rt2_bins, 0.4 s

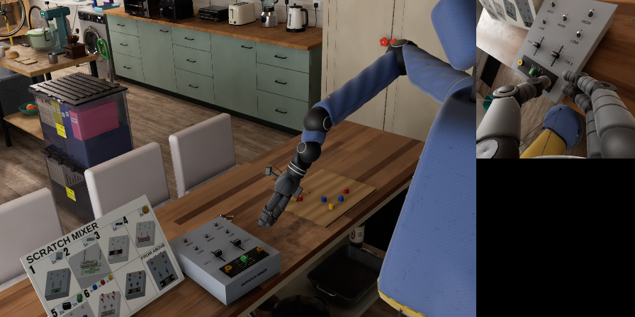R 640 -4 170, 26 51 -82, 37 -84 -40, 21, tips 0 -23 177, 15 21 178, -15 22 178. Base. Camera -265 1044 1087, 62 -64 -45, -73 -68 -5

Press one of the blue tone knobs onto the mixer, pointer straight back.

0 130 75 127 167 111 106 219 128 128 128 128 128 128 128 128 128 128 128 128
